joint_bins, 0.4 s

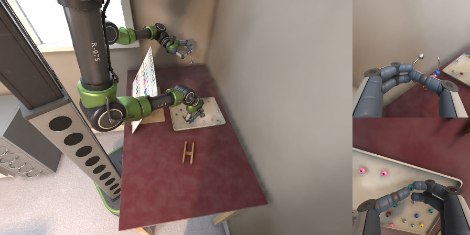R joints -1 -17 93 -9 -35 -166, 404 -226 33, 3 0 -100, -99 12 -3, 2, tips 0 -11 129, 12 11 131, -12 6 129. L joints 6 14 66 65 -91 -29, 629 64 231, 63 -77 -14, -72 -51 -47, 0, tips 0 3 129, 12 -6 132, -12 -6 132. Torso joints 784. Base. Camera -38 -600 732, 42 49 -77, 78 -63 2

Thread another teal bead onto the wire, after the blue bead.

95 146 142 103 86 171 0 128 128 128 128 128 128 128 128 128 128 128 128 128 128 128 0 128 128 128 128 128 128 128 128 128 128 128 128 128
